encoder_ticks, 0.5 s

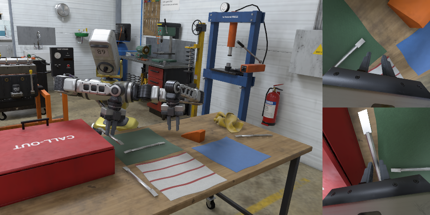R joints 107 -11 -92 73 -81 96 -141, 401 113 87, 13 -13 -98, -69 69 -19, 19. L joints 122 92 -99 122 97 -112 19, 300 411 104, 1 9 -100, 20 98 9, 30. Torso joints 254. Base. Camera 1539 465 573, -95 -9 -28, -11 99 5
3261,1918,999,2883,1122,3144,444,19,3434,3093,921,3437,3149,774,2268,30,254,0,0,2048

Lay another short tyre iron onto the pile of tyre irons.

3262,1918,998,2883,1124,3143,443,0,3242,3170,1130,3392,3101,735,2308,33,254,0,0,2048
